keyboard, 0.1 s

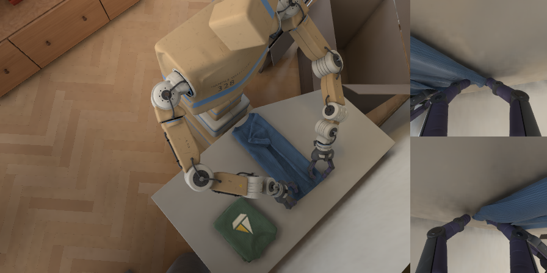R 368 1204 75, 69 71 -13, 19 0 98, 32, tips 0 -23 146, 0 25 147. L 484 1205 165, 7 72 -69, 99 0 11, 29, tips 0 22 146, 0 -23 147. Base. Camera 1941, -1 96 28, 100 2 0

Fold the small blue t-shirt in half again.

R> d1 f1 w1 x9 thumb 0 1 0 L> a1 x10 thumb 0 -1 0 index 0 1 0
